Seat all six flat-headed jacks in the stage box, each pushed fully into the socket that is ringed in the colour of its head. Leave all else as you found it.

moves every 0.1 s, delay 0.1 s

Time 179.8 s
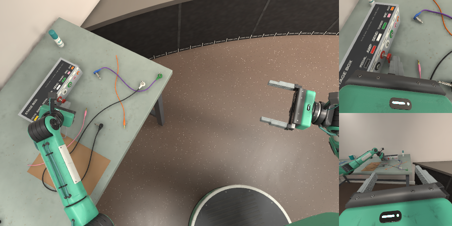C572 R573676317405508529529496596110e678748296 L399730334496575566593527475000e442713217

hold
L501498500
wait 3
L501499500
L500500501
L499500502
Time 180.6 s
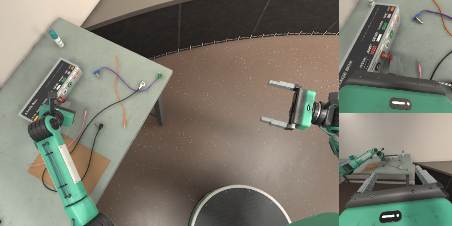C572 R573676317405508529529496596110e678748296 L399730334496575566593527475000e442713218

L497499502
L496499502
L496499502
L496499502
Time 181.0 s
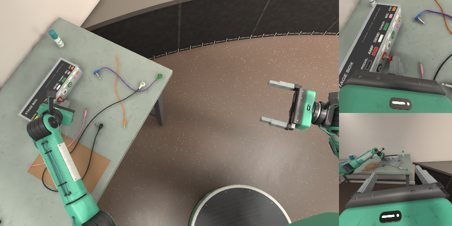C572 R573676317405508529529496596110e678748296 L398730335496575566593527474000e443713220

L495499503
L494499503
L493499504
L493499504
